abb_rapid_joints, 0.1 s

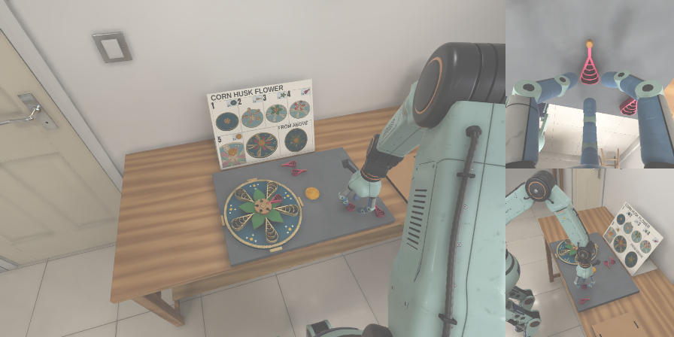R joints 34 37 108 9 29 66, 371 -270 60, -1 0 -100, -29 -96 0, 35, tips 0 -25 146, 22 12 147, -22 13 146. Torso joints 269. Base. Camera 47 188 755, 62 -19 -76, -29 -96 0
MoveAbsJ [33.9,36.9,108.0,8.8,29.0,65.6], vmax, fine, tool0;
g_MoveTo 34.6;
Set_thumb [0.0,-25.2,146.5];
Set_index [21.9,12.4,146.6];
Set_middle [-22.1,12.8,146.4];
Set_torso [268.8];
Set_base [0.0,0.0,0.0];

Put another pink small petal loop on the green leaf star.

MoveAbsJ [33.6,37.5,107.6,8.7,28.7,65.9], vmax, fine, tool0;
g_MoveTo 34.3;
Set_thumb [0.0,-24.6,146.4];
Set_index [22.0,12.4,146.5];
Set_middle [-22.2,12.7,146.4];
Set_base [0.1,0.0,0.0];
